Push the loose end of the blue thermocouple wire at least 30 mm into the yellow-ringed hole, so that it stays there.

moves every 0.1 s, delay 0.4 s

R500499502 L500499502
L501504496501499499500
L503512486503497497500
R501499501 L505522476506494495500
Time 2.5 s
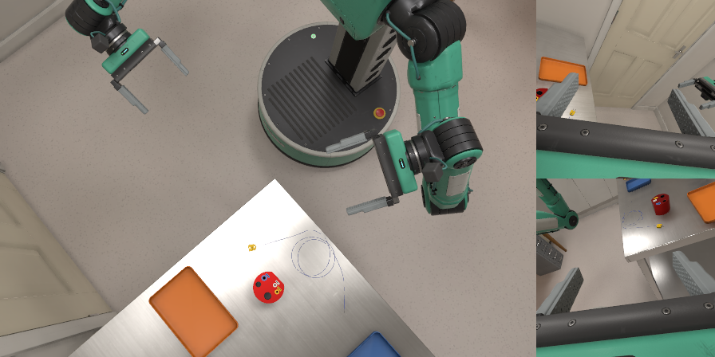C578 R446749349566542438426522437110e421778458 L532720294406522472466466588110e609796302

L507531468508491493500
L509537464509490491500
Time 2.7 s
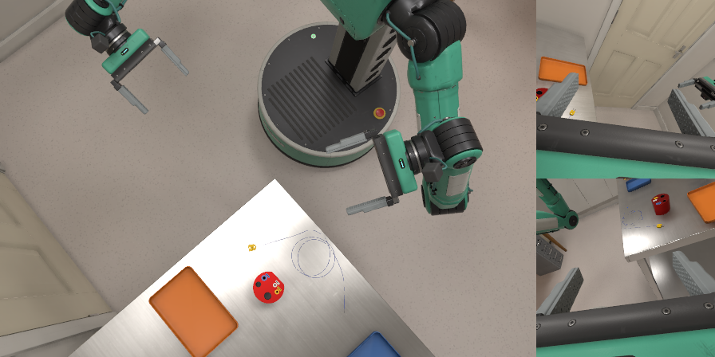C578 R446749349566543438426522437110e421778458 L532721293407523472465466587110e609796303

L510538464510490491500
L511539465510490491500
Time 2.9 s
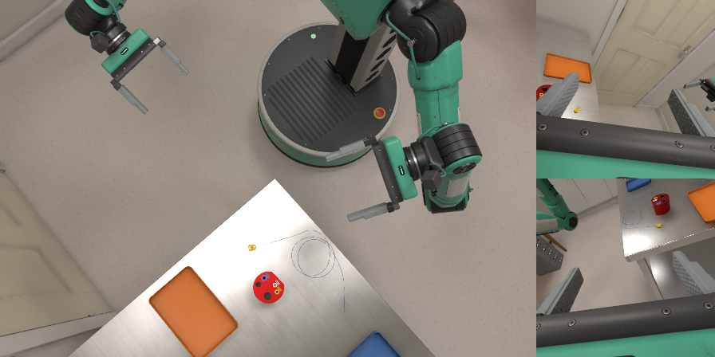C578 R446749349566542438426522437110e421778458 L533725288409527470461464585110e610798305

L512540467510489491500
L514541469510489490500
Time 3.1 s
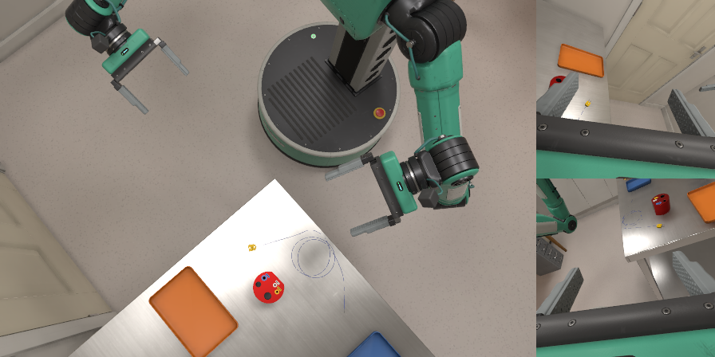C578 R446749349566543438426522437110e421778458 L535733280413535465453461579110e613801308

L515542470510489490500e509504508
L516542472511489490500
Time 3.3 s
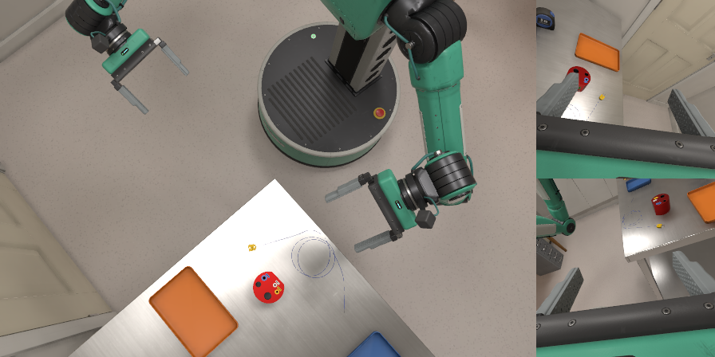C578 R446749349566543438426522437110e421778458 L537742272418543463445458572110e616802311

L517543473511488490500
L519541475511488490500
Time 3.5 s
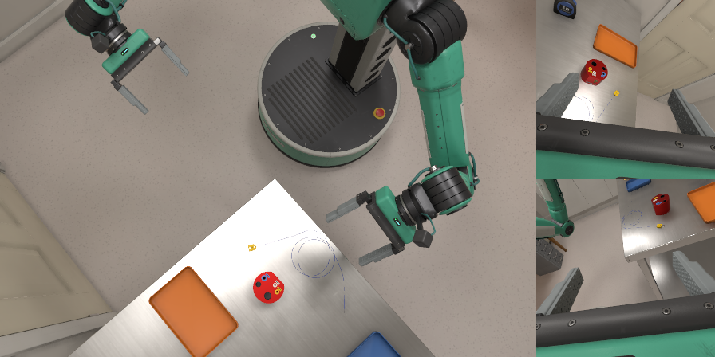C578 R446749349566543438426522437110e421778458 L540751265424552460436457564110e619803313

L520541477511488490500
L520540480511488489500
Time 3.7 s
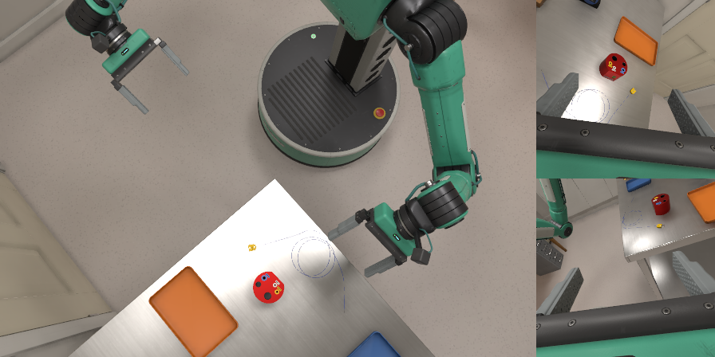C578 R446749349566543438426522437110e421778458 L543760259432560459429456555110e620804315

L521540482511488489500
L522539484511488489500e513491499
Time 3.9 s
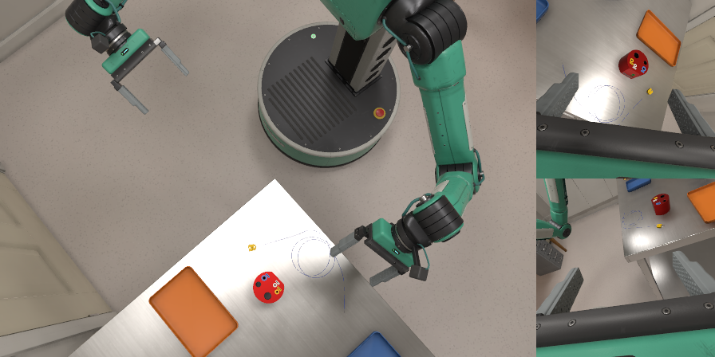C578 R446749349566543438426522437110e421778458 L548772252442570459420458542110e623804316

L522537486511489490500e518485497
L520531489510490491500e514485495
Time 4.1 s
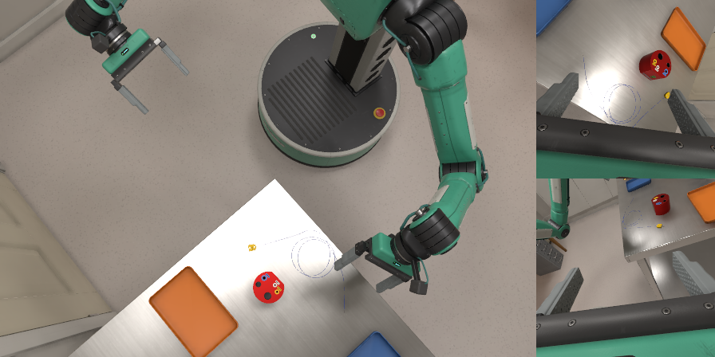C578 R446749349566543438426522437110e421778458 L553781247451578461413461531110e625803316

L516524493508491492500e511487495
L512517496506493494500e511487494
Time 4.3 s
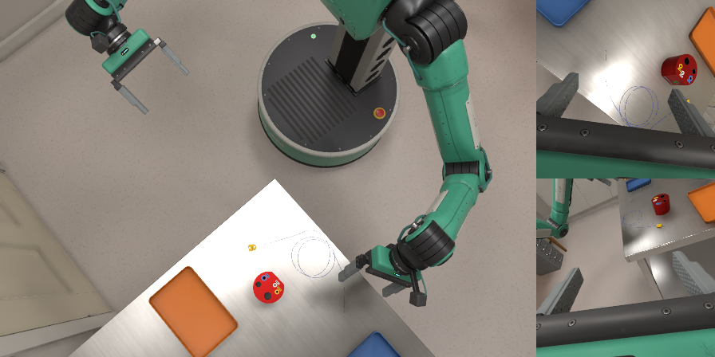C578 R446749349566543438426522437110e421778458 L557789244461585464408466520110e628802317

L508511498504496496500e511487495
L505506500503498498500e506491496
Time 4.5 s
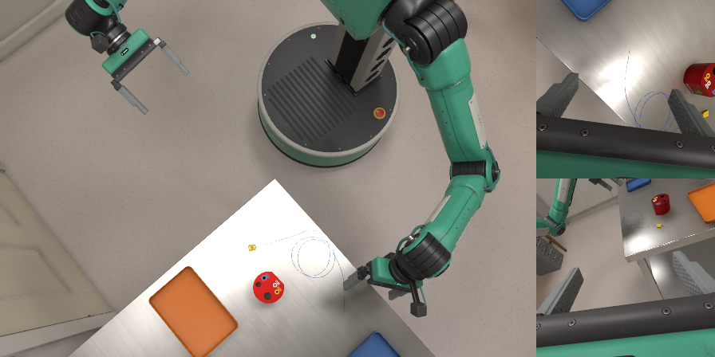C578 R446749349566543438426522437110e421778458 L560795242466588467406469514110e631799316

Le502495498
hold
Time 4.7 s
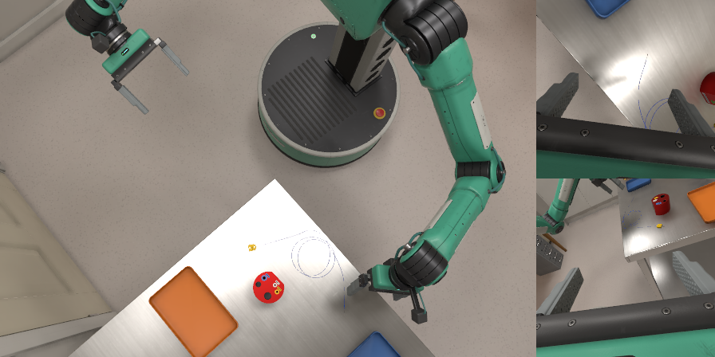C578 R446749349566543438426522437110e421778458 L563799240472591470404473507110e634796315

hold
hold
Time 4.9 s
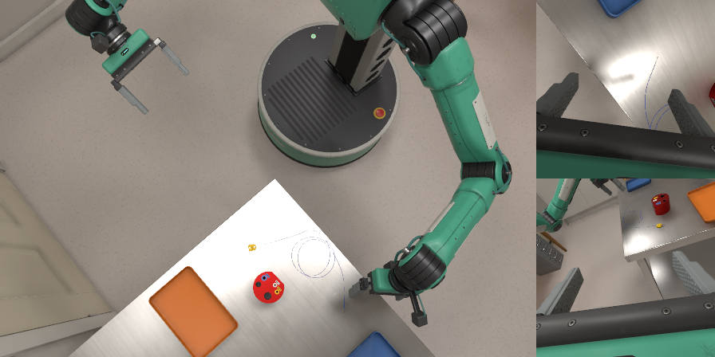C578 R446749349566543438426522437110e421778458 L564801240475592472403475505110e635794314

hold
L500498502
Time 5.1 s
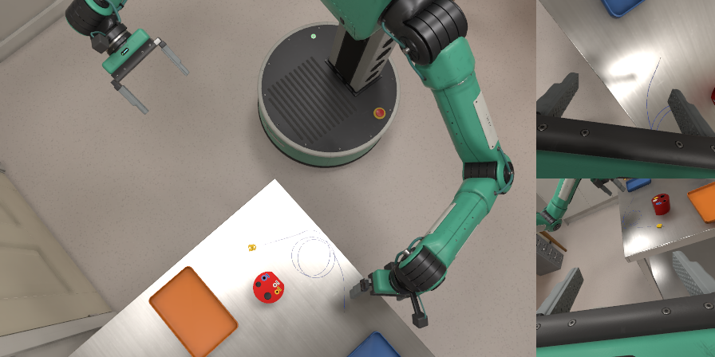C578 R446749349566542438426522437110e421778458 L564801240475593472403475504110e636794314

L500497503
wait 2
L499499501499500500483
L494501502496500499500
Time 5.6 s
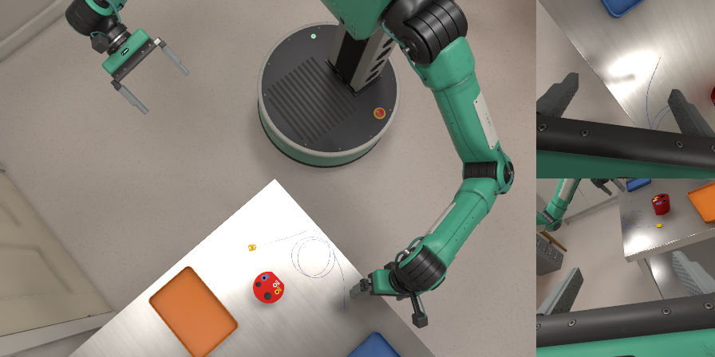C578 R446749349566543438426522437110e421778458 L564801240475593472403475504110e636794314

L487503502492500497468
L481505502488500495500
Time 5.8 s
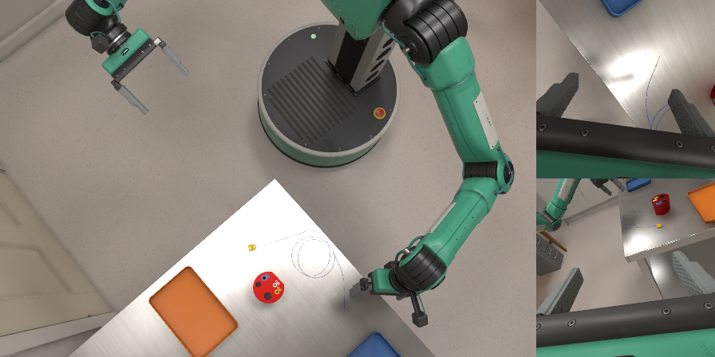C578 R446749349566543438426522437110e421778458 L564800240475593472403475504110e636794314

L477505502485500494461
L478506503484500494500
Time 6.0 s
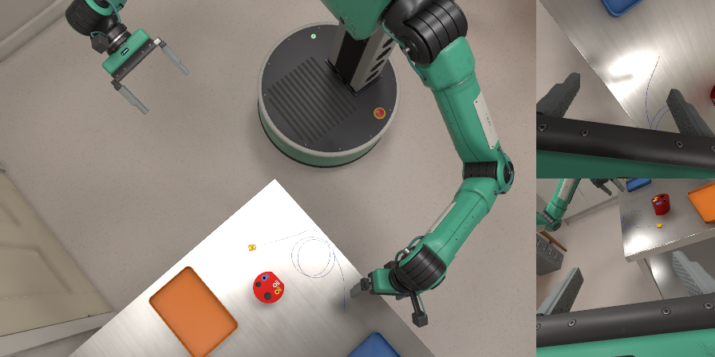C578 R446749349566543438426522437110e421778458 L564800240475592471403475505093e636794315

L481506502484500494479
L484506501484500495500
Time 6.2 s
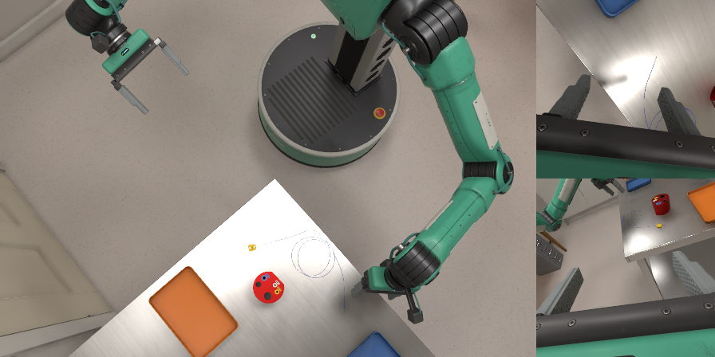C578 R446749349566543438426522437110e421778458 L559802240479590462402480507063e635794314

L487505501484501495500
L490504501486501495500
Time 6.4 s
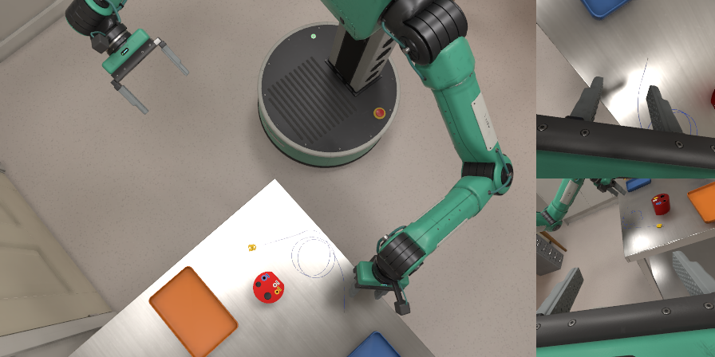C578 R446749349566543438426522437110e421778458 L554804241483586452401486509033e635794314

L494503501489500496500
L497502501493500498500e500499499
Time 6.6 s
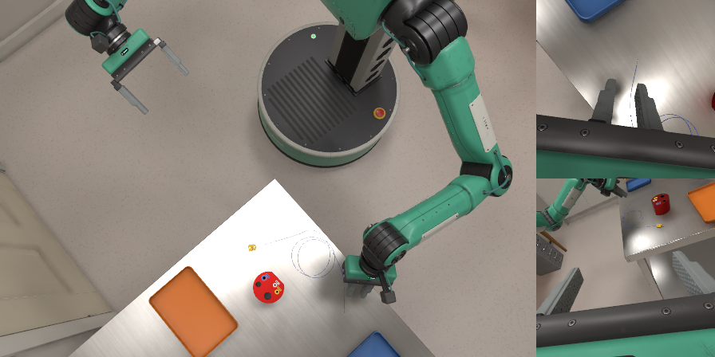C578 R446749349566543438426522437110e421778458 L551805241486582445401490510022e634794314

L499501501495500499500e503494496
hold
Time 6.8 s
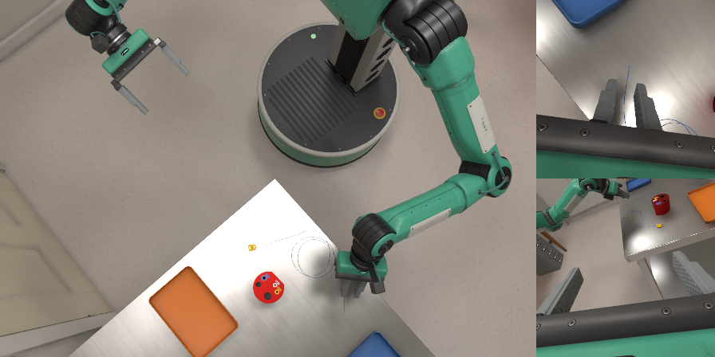C578 R446749349566543438426522437110e421778458 L548806240490574434401496511022e634795314

hold
hold
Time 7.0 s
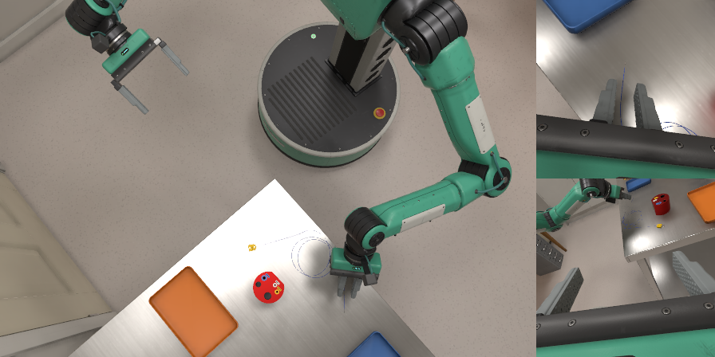C578 R446749349566543438426522437110e421778458 L547807240491571430401499511022e634795314

L501504500500499499494
L502509498500497499500e498498497
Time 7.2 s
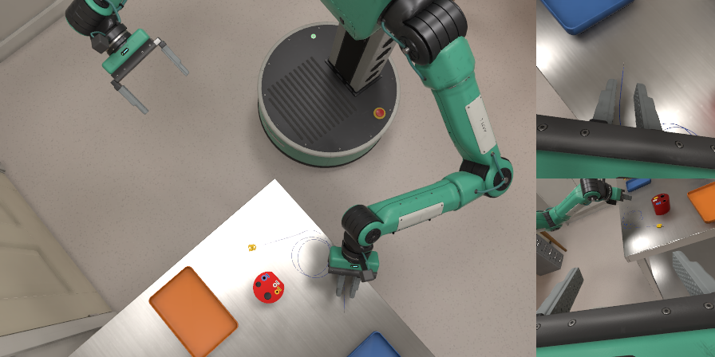C578 R446749349566543438426522437110e421778458 L547807240492569428401500511022e635794314

L501512497500497500500e501492494
L502512498500497500500e503488492
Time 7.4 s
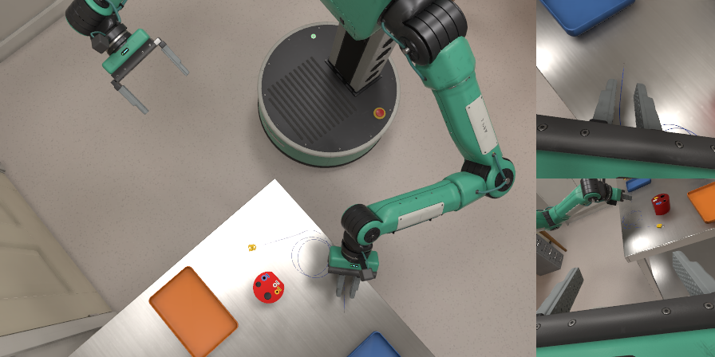C578 R446749349566543438426522437110e421778458 L547807240492569428401500511022e635794314

L502510500e503490494
L501507501e502493496
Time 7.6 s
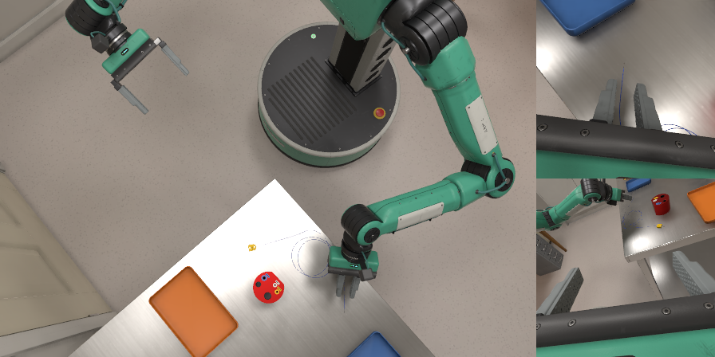C578 R446749349566543438426522437110e421778458 L548809240493569428401501510022e635793313

L500505501e501495497
L500504502e500496497
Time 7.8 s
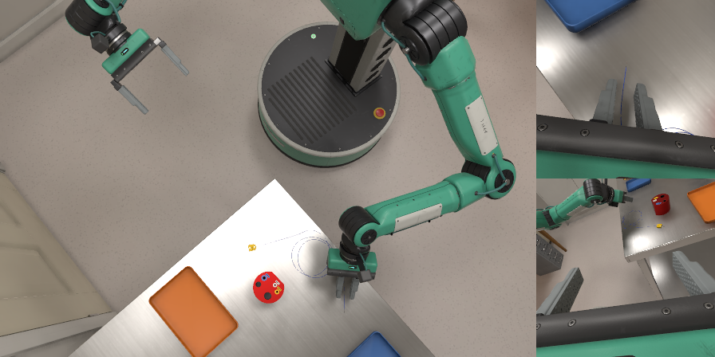C578 R446749349566543438426522437110e421778458 L548812239495569428400501507021e636791312

hold
L501504502501500500500
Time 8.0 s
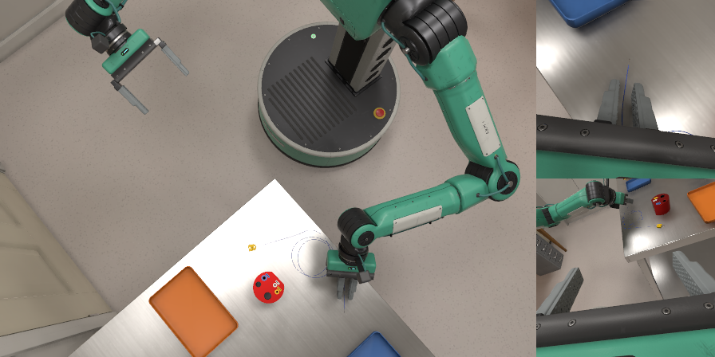C578 R446749349566543438426522437110e421778458 L548814239496569428400501507016e637789311

hold
hold
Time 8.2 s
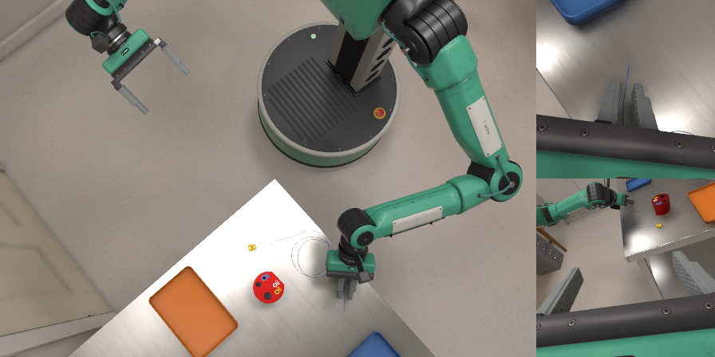C578 R446749349566542438426522437110e421778458 L548814239496569428400501507015e637788311

L500502501
L500501501501500499484
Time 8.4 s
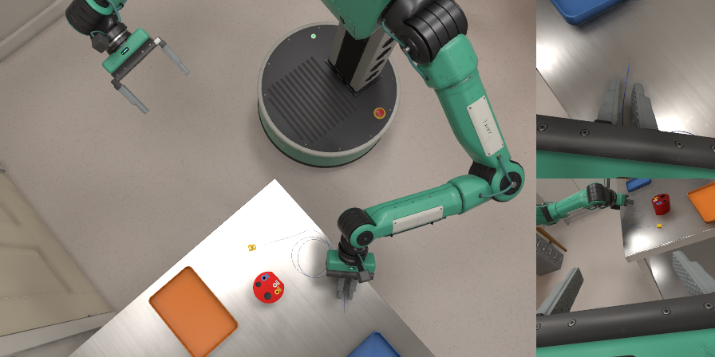C578 R446749349566542438426522437110e421778458 L548814239495569427400500507016e637788311

hold
hold
L502500501
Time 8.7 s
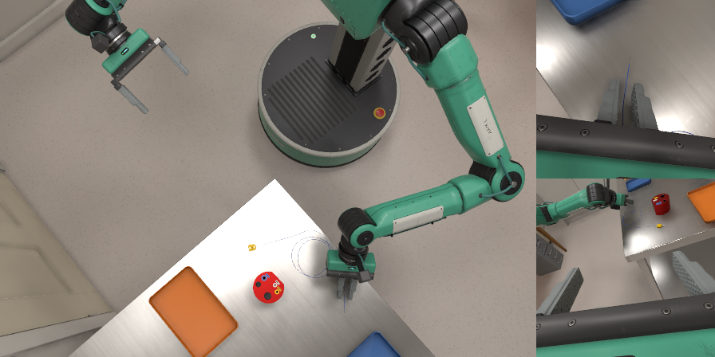C578 R446749349566542438426522437110e421778458 L548814239495569428400500506015e637788311

R501499501
L502496501
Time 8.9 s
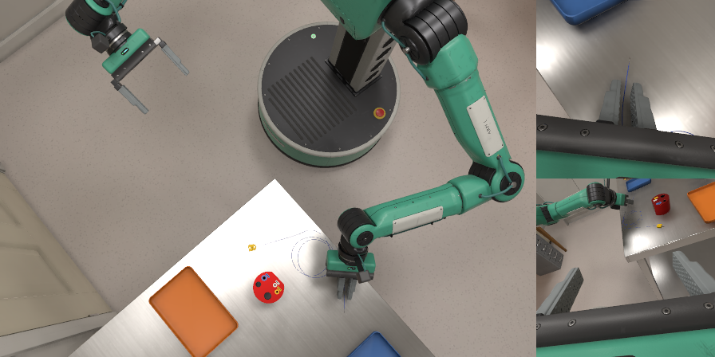C578 R446749349566542438426522437110e421778458 L547814239496569428400501507000e637788310

L501491501
L501485501
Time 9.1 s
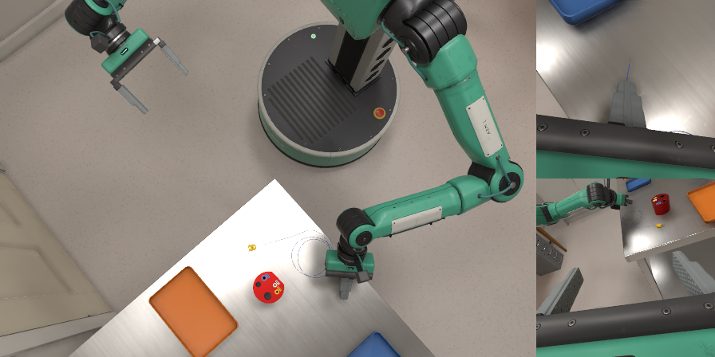C578 R446749349566542438426522437110e421778458 L547814239496569428400500507000e637788310

L500482501
L500482501
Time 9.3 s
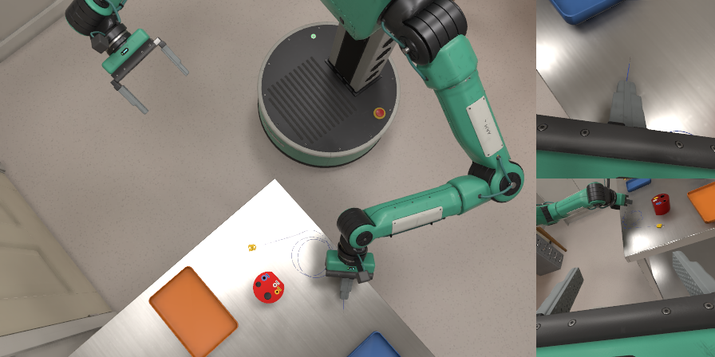C578 R446749349566543438426522437110e421778458 L548814239496569428400501507000e637787310

L500485502
hold
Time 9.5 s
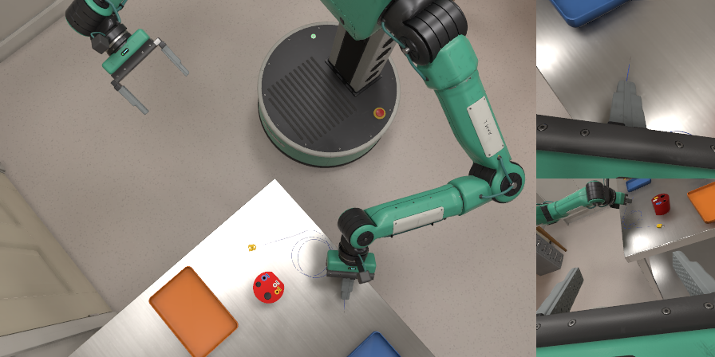C578 R446749349566543438426522437110e421778458 L548811239496569428400501506000e637786310

L501497501
hold
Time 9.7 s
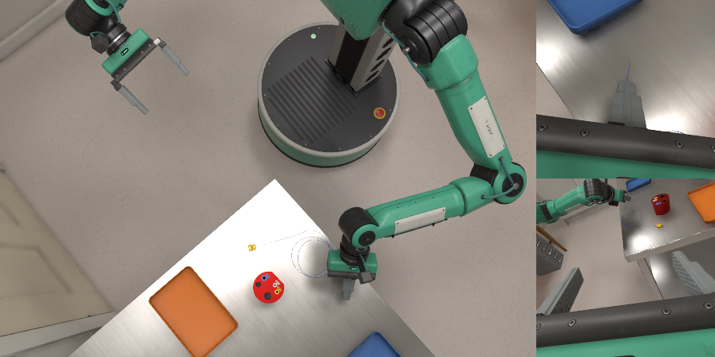C578 R446749349566542438426522437110e421778458 L548807239496569428400501507000e637785309

L500498501
R501498501 L500497501501500500500
